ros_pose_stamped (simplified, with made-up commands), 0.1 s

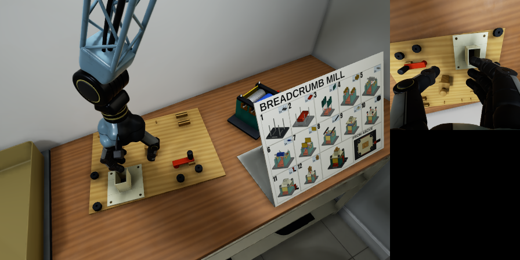R 666 336 118, 2 3 -100, 37 93 4, 65, tips 0 -48 176, 30 40 178, 0 41 178, -30 40 178. Base. Camera 220 311 653, 62 -25 -74, -45 -89 -8
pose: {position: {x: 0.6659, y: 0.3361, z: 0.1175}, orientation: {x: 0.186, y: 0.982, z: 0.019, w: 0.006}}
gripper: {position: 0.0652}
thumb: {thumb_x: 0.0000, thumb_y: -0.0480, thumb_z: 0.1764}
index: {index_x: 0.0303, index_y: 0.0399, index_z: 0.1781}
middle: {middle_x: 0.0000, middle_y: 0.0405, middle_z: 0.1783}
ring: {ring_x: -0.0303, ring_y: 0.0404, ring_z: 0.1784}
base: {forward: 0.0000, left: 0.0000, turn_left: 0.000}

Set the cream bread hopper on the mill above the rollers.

pose: {position: {x: 0.6644, y: 0.3825, z: 0.1073}, orientation: {x: 0.139, y: 0.990, z: 0.024, w: 0.009}}
gripper: {position: 0.0605}
thumb: {thumb_x: 0.0000, thumb_y: -0.0440, thumb_z: 0.1754}
index: {index_x: 0.0303, index_y: 0.0369, index_z: 0.1771}
middle: {middle_x: 0.0000, middle_y: 0.0365, middle_z: 0.1773}
ring: {ring_x: -0.0303, ring_y: 0.0364, ring_z: 0.1774}
